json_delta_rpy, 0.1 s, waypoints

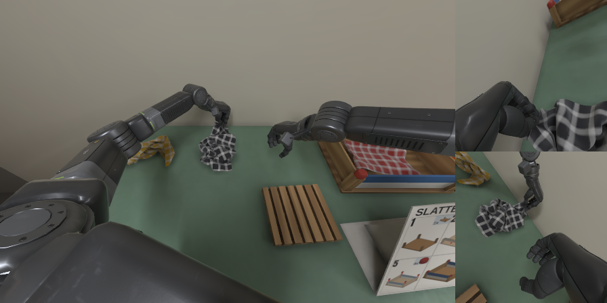R 476 11 182, 0 0 -100, 68 74 0, 36, tips 15 21 124, 21 72 126, 4 72 125, -12 73 121, -28 75 109. L 625 278 92, 6 -1 -100, -85 52 -6, 0, tips 15 -39 124, 21 -50 126, 3 -45 124, -12 -47 121, -27 -48 109. Base. Head 22 50. Camera 65 30 618, 59 24 -77, 37 -93 0

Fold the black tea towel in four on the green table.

{"right": {"position": {"x": -0.2, "y": -0.4, "z": 0.0}, "rotation": {"roll": -0.2, "pitch": 0.1, "yaw": -0.5}, "grip": 0.37, "thumb": {"thumb_x": 0.2, "thumb_y": -0.2, "thumb_z": 0.0}, "index": {"index_x": 0.0, "index_y": 0.1, "index_z": 0.0}, "middle": {"middle_x": -0.1, "middle_y": 1.0, "middle_z": 0.1}, "ring": {"ring_x": 0.1, "ring_y": 0.8, "ring_z": 0.0}, "little": {"little_x": 0.1, "little_y": 0.2, "little_z": 0.0}}, "left": {"position": {"x": -8.1, "y": -2.4, "z": 16.6}, "rotation": {"roll": -0.5, "pitch": -0.1, "yaw": 0.0}, "thumb": {"thumb_x": 4.6, "thumb_y": -34.0, "thumb_z": -18.7}, "index": {"index_x": -2.1, "index_y": 21.4, "index_z": -10.4}, "middle": {"middle_x": 2.7, "middle_y": 8.3, "middle_z": -4.9}, "ring": {"ring_x": 0.0, "ring_y": -0.4, "ring_z": 0.0}, "little": {"little_x": -0.4, "little_y": -0.7, "little_z": 0.0}}, "base": {"forward": 0.0, "left": 0.7, "turn_left": 0.0}, "head": {"pan": -0.5, "tilt": 0.0}}
